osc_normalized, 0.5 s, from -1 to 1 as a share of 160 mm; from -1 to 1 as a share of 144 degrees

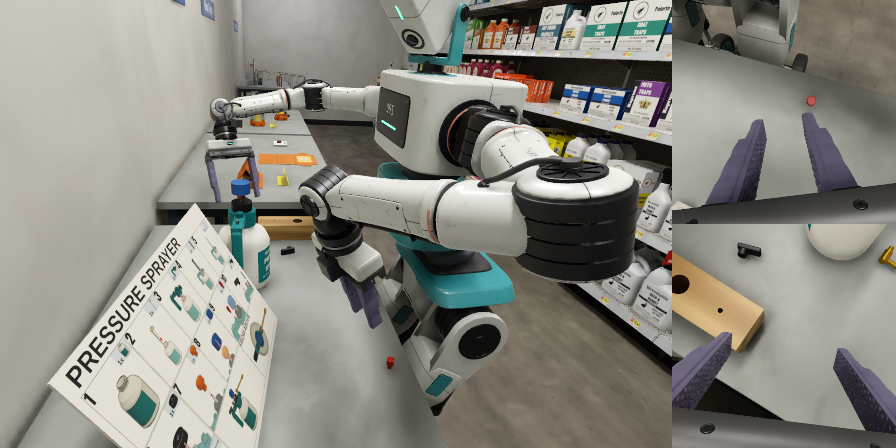R 487 -318 127, -18 43 -88, 92 40 0, 108. L 230 251 117, -35 -16 -92, -41 91 -1, 39. Base. Camera 399 787 536, -17 -90 -41, -98 16 6

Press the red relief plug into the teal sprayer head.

[0.000, -0.009, 0.001, -0.001, -0.001, -0.001, -0.49, -0.174, 0.153, -0.224, -0.005, 0.009, -0.007, 0.39, 0.000, 0.000, 0.000]
